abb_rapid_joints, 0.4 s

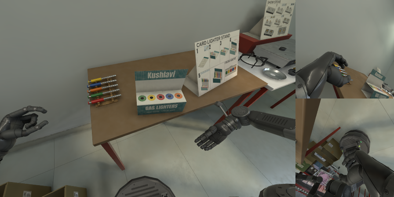R joints 36 86 -66 96 143 -73 53, 276 -314 -21, -29 95 8, 4 10 -99, 29, tips 15 25 125, 21 69 126, 4 69 125, -13 69 121, -27 72 109. L joints -8 34 26 113 126 -46 -7, 422 294 141, 28 -96 -8, -88 -22 -41, 29, tips 15 -25 124, 24 -69 125, 6 -69 125, -10 -40 66, -22 -39 59. Torso joints 208. Base. Camera 136 -19 491, 64 -16 -75, -21 -98 3
T_ROB_R: MoveAbsJ [35.8,85.7,-65.5,96.5,142.6,-72.8,53.4], vmax, fine, tool0;
T_ROB_R: g_MoveTo 29.4;
T_ROB_R: Set_thumb [14.8,24.6,124.5];
T_ROB_R: Set_index [21.3,69.2,125.5];
T_ROB_R: Set_middle [3.6,68.8,125.0];
T_ROB_R: Set_ring [-12.9,69.2,121.2];
T_ROB_R: Set_little [-27.3,71.7,108.9];
T_ROB_L: MoveAbsJ [-7.9,33.5,26.2,113.4,125.7,-46.2,-6.6], vmax, fine, tool0;
T_ROB_L: g_MoveTo 29.4;
T_ROB_L: Set_thumb [15.2,-24.6,124.2];
T_ROB_L: Set_index [23.8,-69.4,125.1];
T_ROB_L: Set_middle [6.3,-68.7,124.9];
T_ROB_L: Set_ring [-10.1,-40.2,65.7];
T_ROB_L: Set_little [-21.7,-39.4,59.3];
Set_torso [207.6];
Set_base [0.0,0.0,0.0];

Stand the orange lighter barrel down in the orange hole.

T_ROB_R: g_MoveTo 29.6;
T_ROB_R: Set_thumb [14.6,24.4,124.5];
T_ROB_R: Set_index [21.1,70.0,125.6];
T_ROB_R: Set_middle [3.6,69.4,125.8];
T_ROB_R: Set_ring [-12.9,68.6,121.3];
T_ROB_R: Set_little [-27.4,71.7,108.9];
T_ROB_L: g_MoveTo 57.6;
T_ROB_L: Set_thumb [15.1,6.0,124.4];
T_ROB_L: Set_index [18.7,-99.7,125.6];
T_ROB_L: Set_middle [5.7,-43.5,88.6];
T_ROB_L: Set_ring [-10.1,-40.1,65.4];
T_ROB_L: Set_little [-21.1,-39.7,58.4];
